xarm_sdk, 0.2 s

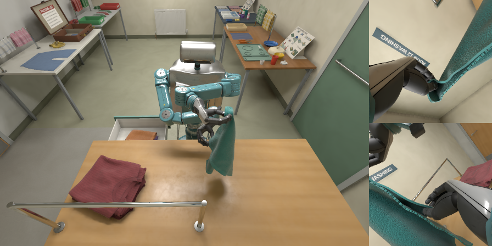R 568 91 1133, 93 37 -2, 37 -93 0, 10, tips 15 35 124, 21 60 125, 4 61 125. L 612 138 1352, 6 99 10, -100 6 0, 0, tips 16 -40 124, 21 -54 125, 4 -53 124. Base. Camera 1086 24 1793, -69 -8 -72, -10 99 -1
right.set_servo_cartesian([568.1, 91.4, 1133.2, 176.4, -88.9, 25.6])
right.set_gripper_position(92)
right.move_thumb(15.3, 35.0, 123.9)
right.move_index(21.2, 60.1, 125.0)
right.move_middle(4.2, 60.6, 125.2)
left.set_servo_cartesian([612.1, 138.3, 1351.9, 2.2, 84.0, 88.5])
left.set_gripper_position(0)
left.move_thumb(16.1, -39.9, 123.6)
left.move_index(20.9, -54.1, 124.7)
left.move_middle(4.3, -52.8, 124.0)
base.move(0.0, 0.0, 0.0)

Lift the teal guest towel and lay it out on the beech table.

right.set_servo_cartesian([568.2, 91.3, 1133.2, 175.8, -88.9, 26.2])
right.set_gripper_position(57)
right.move_thumb(15.3, 36.6, 124.3)
right.move_index(21.2, 58.2, 124.9)
right.move_middle(4.2, 59.6, 125.2)
left.set_servo_cartesian([612.0, 138.3, 1352.0, 2.2, 84.0, 88.5])
left.move_thumb(17.7, -58.0, 116.2)
left.move_index(20.5, -42.4, 119.8)
left.move_middle(4.6, -48.8, 121.9)
base.move(-0.2, 0.0, 0.0)
